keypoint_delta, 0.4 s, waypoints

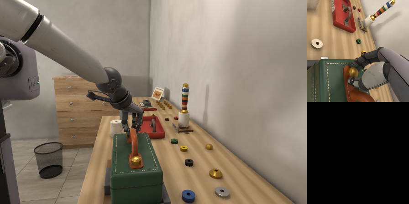R -69 228 581, 0 100 0, 61 0 80, 18, tips 8 24 104, 21 54 105, 5 55 106, -8 36 47. Base. Camera 1168, 0 21 98, 100 -2 0

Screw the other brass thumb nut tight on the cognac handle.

R500479500506501474494500527t502486500i500514500m500513500r500498504 B500500500
